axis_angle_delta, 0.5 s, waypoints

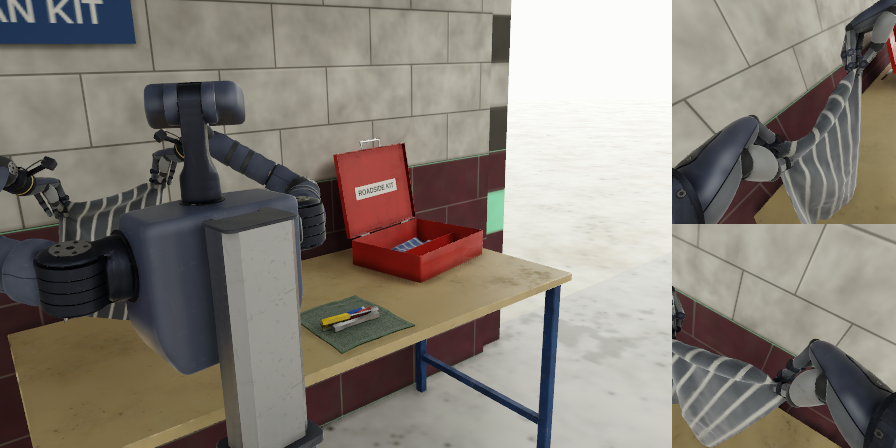R 663 -160 437, 31 30 -90, 94 3 34, 0, tips 16 40 125, 22 49 125, 8 48 126, -13 47 121, -28 49 109. L 686 76 396, 10 -41 -91, -79 52 -33, 0, tips 15 -43 124, 22 -51 126, 4 -48 126, -13 -47 122, -28 -49 110. Base. Camera -832 429 697, 74 -62 -25, -65 -76 -4

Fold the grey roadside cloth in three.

right position: 0.9 -0.1 -0.4; rotation: -0.12 -0.55 -0.82 1.1; thumb: 0.3 3.3 -1.6; index: -0.3 -1.8 -0.9; middle: -0.3 -0.9 -0.6; little: 0.0 0.0 0.0
left position: 0.9 0.1 -0.2; rotation: -0.15 -0.21 -0.97 2.8; thumb: 0.3 -3.0 -1.5; index: -0.3 1.8 -0.9; middle: 0.1 0.9 -0.5; ring: 0.0 0.0 0.0; little: 0.0 0.0 0.0
base: 0.0 0.0 0.0
